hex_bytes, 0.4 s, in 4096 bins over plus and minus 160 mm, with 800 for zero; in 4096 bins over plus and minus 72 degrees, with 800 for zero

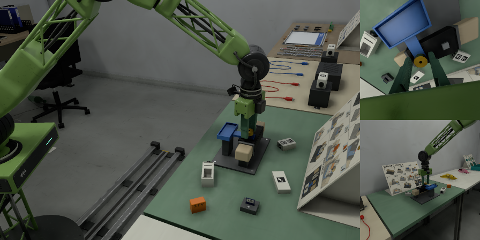R 188 548 859, 0 100 0, 64 0 77, 39. Base. Camera 648, -3 49 87, 100 6 0

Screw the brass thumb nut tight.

800800800800800800FFF800800800
